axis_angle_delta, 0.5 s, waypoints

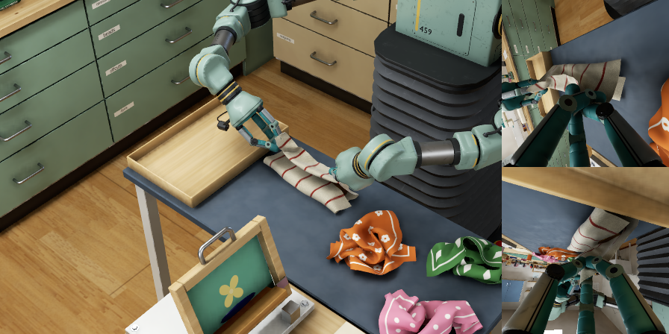R 567 -150 86, -12 75 -65, -95 9 29, 0, tips 0 -6 148, 6 3 149, -6 7 150. L 566 39 91, -23 -63 -74, -37 76 -54, 31, tips 0 -19 134, -4 22 134, 30 0 127. Base. Camera 1654 852 1324, -53 -53 -66, -68 74 -5

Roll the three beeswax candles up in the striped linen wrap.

right position: 0.2 -0.2 -0.2; rotation: 0.15 0.75 -0.65 17.2; gripper: 2.4; thumb: 0.0 2.0 -1.2; index: -2.5 -1.4 -1.9; middle: 2.6 -1.9 -2.0
left position: 1.1 0.1 -0.3; rotation: -0.17 0.75 0.64 11.1; gripper: 4.7; thumb: 0.0 -0.7 -0.7; index: -2.6 -0.5 -1.9; middle: 0.0 1.8 -0.8
base: 0.0 0.0 0.0
